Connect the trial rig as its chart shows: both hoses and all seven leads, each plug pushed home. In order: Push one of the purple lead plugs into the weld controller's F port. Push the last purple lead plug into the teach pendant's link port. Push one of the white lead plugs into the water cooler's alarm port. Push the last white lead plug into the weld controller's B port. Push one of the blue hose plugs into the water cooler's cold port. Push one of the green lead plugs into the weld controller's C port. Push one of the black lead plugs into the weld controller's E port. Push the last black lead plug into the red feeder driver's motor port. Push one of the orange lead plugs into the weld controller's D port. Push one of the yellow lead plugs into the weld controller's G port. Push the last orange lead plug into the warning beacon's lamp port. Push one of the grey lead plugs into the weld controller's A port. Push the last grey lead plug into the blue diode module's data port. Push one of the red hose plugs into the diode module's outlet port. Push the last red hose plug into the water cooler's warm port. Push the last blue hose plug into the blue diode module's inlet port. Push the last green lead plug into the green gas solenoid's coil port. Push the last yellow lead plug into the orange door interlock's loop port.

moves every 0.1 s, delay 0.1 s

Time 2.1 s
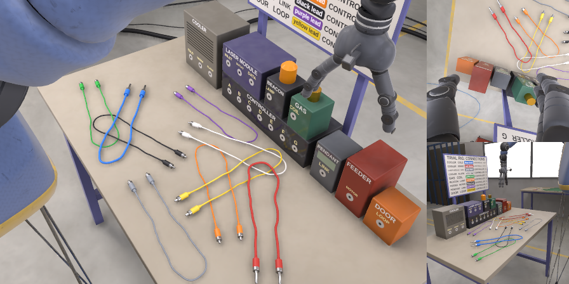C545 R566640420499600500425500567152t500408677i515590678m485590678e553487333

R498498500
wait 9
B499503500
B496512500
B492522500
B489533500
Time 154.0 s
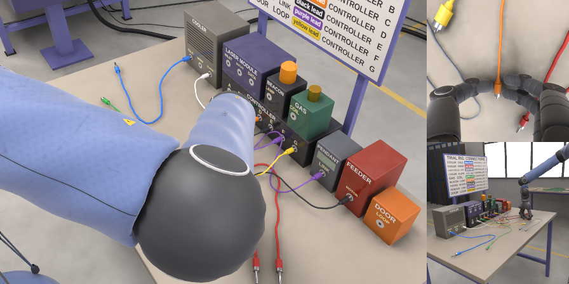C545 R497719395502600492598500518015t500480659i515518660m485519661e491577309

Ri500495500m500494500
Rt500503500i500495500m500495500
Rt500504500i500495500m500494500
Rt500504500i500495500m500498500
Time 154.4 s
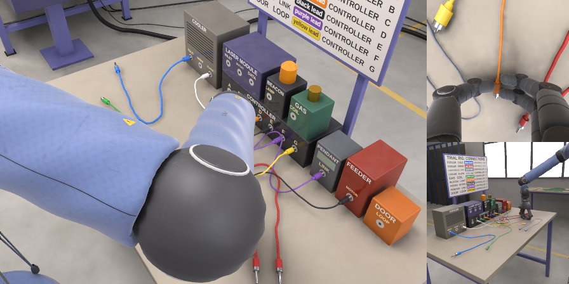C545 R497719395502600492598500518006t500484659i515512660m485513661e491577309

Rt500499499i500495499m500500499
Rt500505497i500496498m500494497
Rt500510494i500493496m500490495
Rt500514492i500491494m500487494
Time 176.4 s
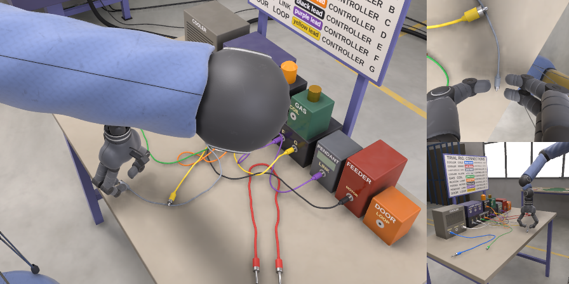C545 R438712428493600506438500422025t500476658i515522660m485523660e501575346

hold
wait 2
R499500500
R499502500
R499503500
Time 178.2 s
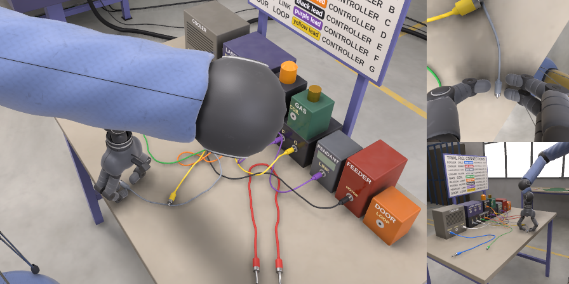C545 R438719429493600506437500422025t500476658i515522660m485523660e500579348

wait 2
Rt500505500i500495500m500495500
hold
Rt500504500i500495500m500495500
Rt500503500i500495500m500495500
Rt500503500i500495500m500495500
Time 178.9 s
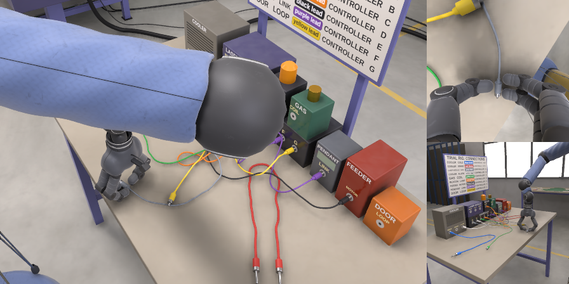C545 R438719429493600506437500422014t500481659i515517660m485517660e500579348

Rt500503500i500495500m500495500
Rt500504500i500495500m500495500
Rt500504500i500495500m500495500
Rt500499500i500495500m500501500
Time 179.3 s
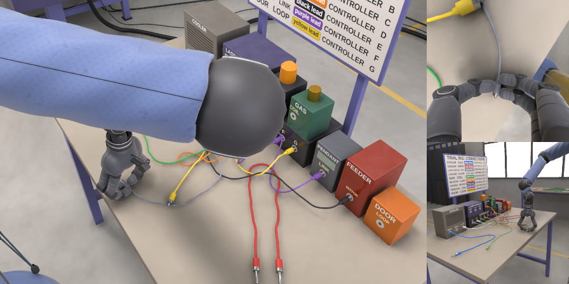C545 R438718429493600506437500422005t500484659i515511660m485513661e500579348

Rt500502498i500499499m500497498
Rt500508496i500495497m500493497
Rt500512493i500492495m500490495
Rt500513492i500490494m500488494
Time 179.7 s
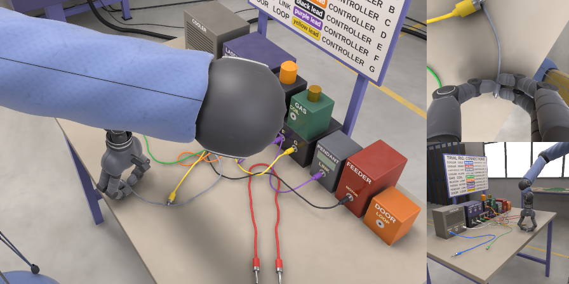C545 R438718429493600506437500422005t500484659i515510660m485513661e500579348

Rt500513492
hold
hold
hold
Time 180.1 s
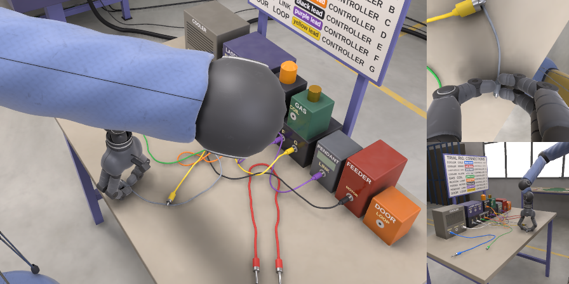C545 R438718429493600506437500422004t500484659i515510660m485513661e500579348

hold
hold
hold
hold
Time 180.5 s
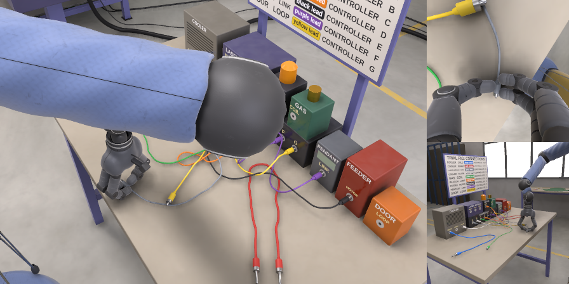C545 R438718429493600506437500422004t500484659i515510660m485513661e500579348

R498494500
R499487499
R501479496500502499500
R504473492500505500500e499483483
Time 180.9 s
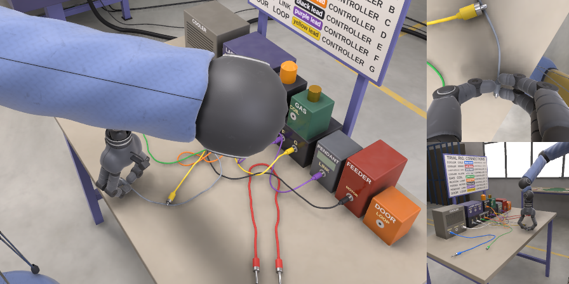C545 R438713428494600506436501423004t500484659i515510660m485513661e501577345

R510469483499510500500
R517467474499515500500
R525465469500519500500
R533464474500523500500
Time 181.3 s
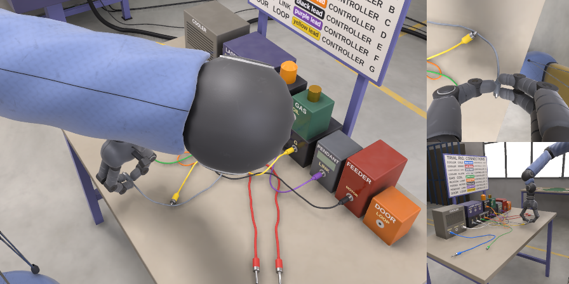C545 R446699418495600507421500439004t500484659i515510660m485513661e498567325

R538470499500526500500e492483473
R540477527499528500500e504486508
R538483546499529500500e510491532
R533487553499530500500e512495539
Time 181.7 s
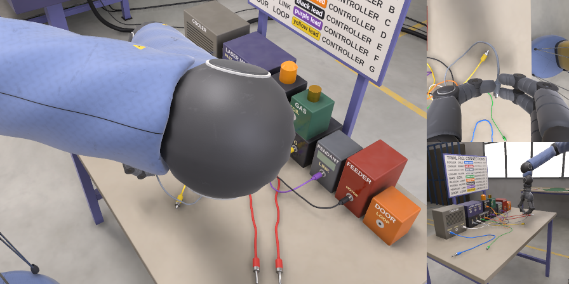C545 R464689426498600509403500477004t500484659i515510660m485513661e498561325

R531489553499531500500e511497543
R531488552500531499500e509498544
R531488551500531499500e507499545
R531489551500530499500e506499544
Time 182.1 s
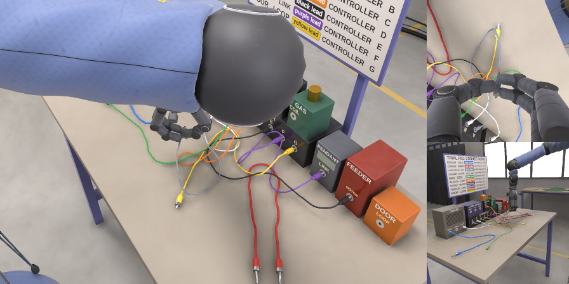C545 R479684450501600508403499525004t500484659i515510660m485513661e502560345

R532489553500529499500e504499547
R532490553500528499500e503499547
R532491551501526499500e500499545
R531494546501523499500e499503542
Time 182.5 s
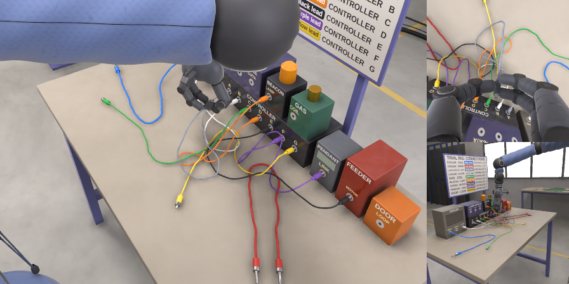C545 R494681473504600506423499564004t500484659i515510660m485513661e503559367

R531496540501518498500e497502538
R528504530500514499500e497508532
R524504522501510499500
R518508514500506499500
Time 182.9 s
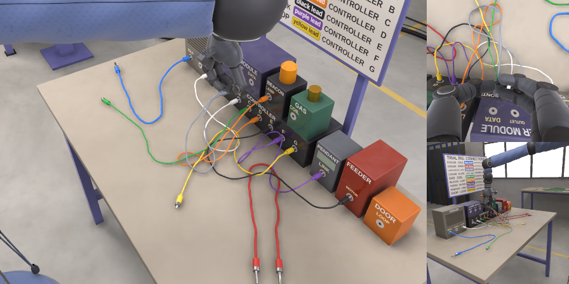C545 R507683488505600504440500580004t500484659i515510660m485513661e502560381

R512503509
R506502504
R502500501
R499499500501500499500
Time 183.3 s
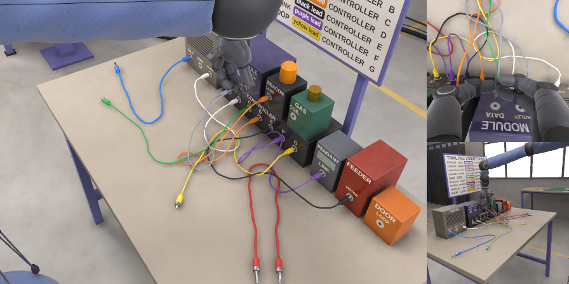C545 R511684491506600504441500581004t500484659i515510660m485513661e502562385

hold
R499498500500500499500
hold
hold
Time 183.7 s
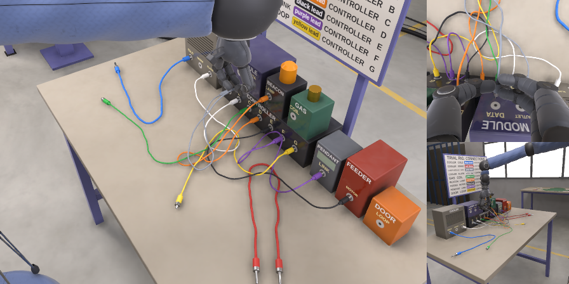C545 R511684491507600505441500581004t500484659i515510660m485513661e502562384

hold
R500499501
R502499503
R503499504
R503499504
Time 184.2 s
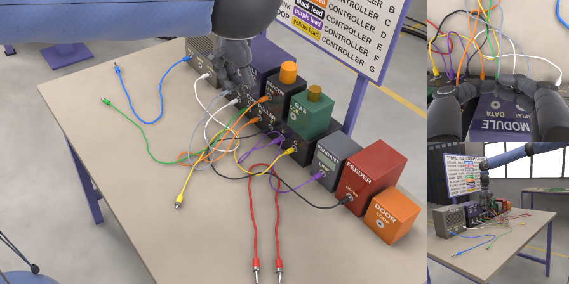C545 R512684491507600505442500581004t500484659i515510660m485513661e501562386

R503498503
R503498502
R503498502500501500500
R502498503
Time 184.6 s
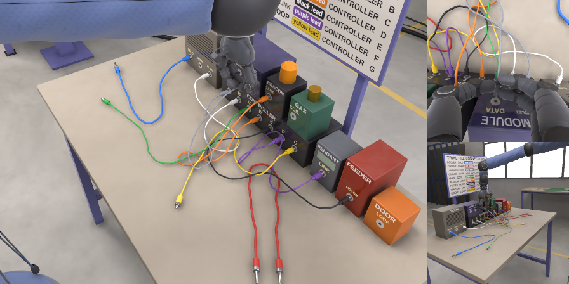C545 R514685493507600505442500581004t500484659i515510660m485513661e501562387

R502498503
R502499502
R502499502
R502498502
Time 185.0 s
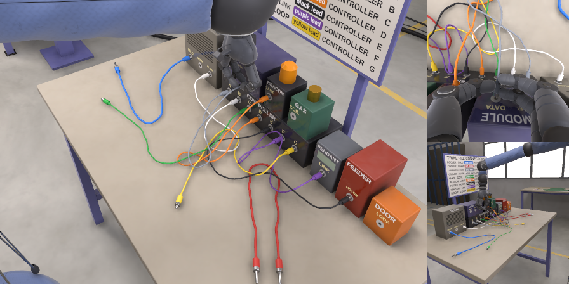C545 R515685494507600504442500582004t500485659i515510660m485513661e501562388

R503498502
R503498503
R504498503
R505498504
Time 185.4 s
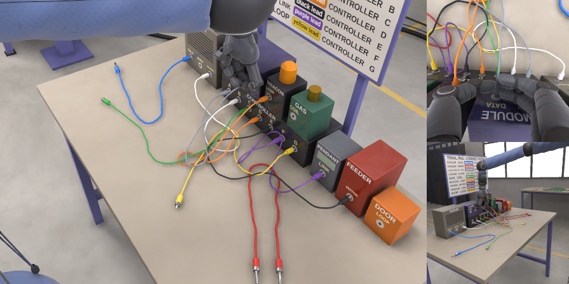C545 R516685495507600504442500582004t500485659i515509660m485513661e501562389

R505498505
R504498504
hold
hold
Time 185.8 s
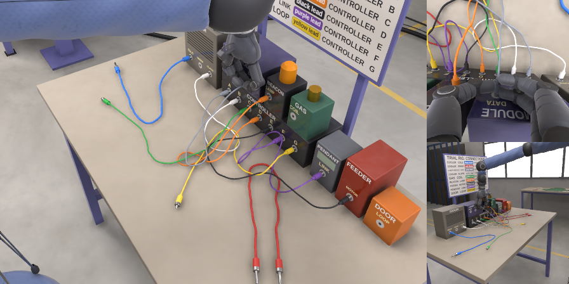C545 R517685495507600504442500581004t500485659i515510660m485513661e501563390

R501498502t500511493i500492495m500489494
R499497500t500503497i500500497m500497496
R499496500t500495500i500510500m500506499
R499494500t500491501i500510500m500509499
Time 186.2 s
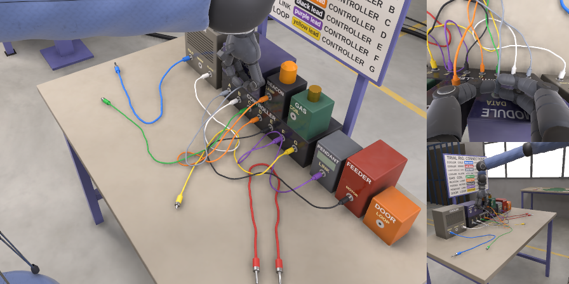C545 R517685495507600504442500582004t500485658i515510660m485513661e501563389

R497491499t500491501i500511501m500510500
R494489498t500495500m500508500e500493500
R491486493500503500500m500503500e501492495
R488484485500506500500i500501500e503496488
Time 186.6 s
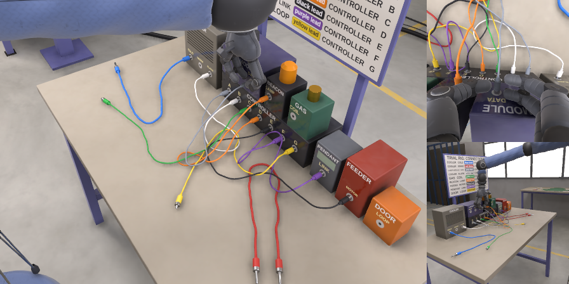C545 R516681495507600505443500582024t500476658i515522660m485524660e501559387

R490490471500510500500m500499500
R495494458500515500500
R499497447500521501500
R501499441500525501500
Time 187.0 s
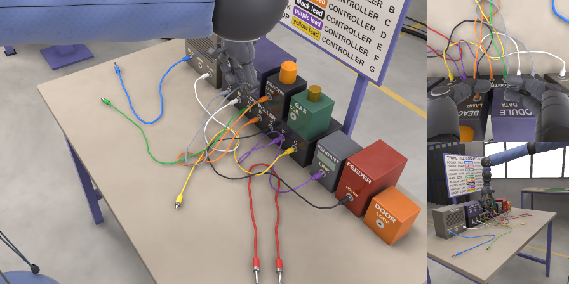C545 R514677480508600504460500592025t500475658i515523660m485523660e503559370

R501499439501528501500e500503448
R501499439501530501500e498501448
R501499439500531500500e495502447
R501499439500533500500e493503450
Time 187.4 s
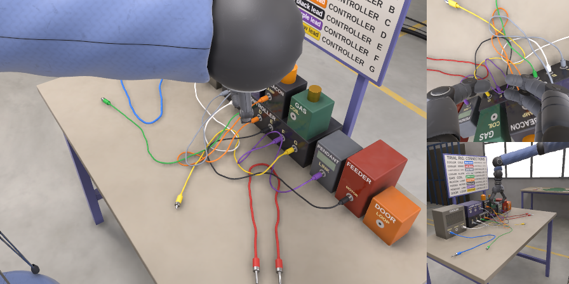C545 R515678452509600502503498600025t500475658i515523660m485523660e502560345

R502498440500534500500
R502500439500534500500
R502498439501534500500
R501499438501534500500
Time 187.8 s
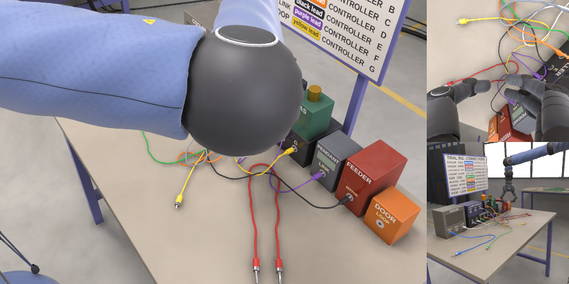C545 R517678425509600498553497585025t500475658i515523660m485523660e497560321

R501501438500534500500
R501504440500533500500
R502514443500531500500
R501525448500529500500e484501468
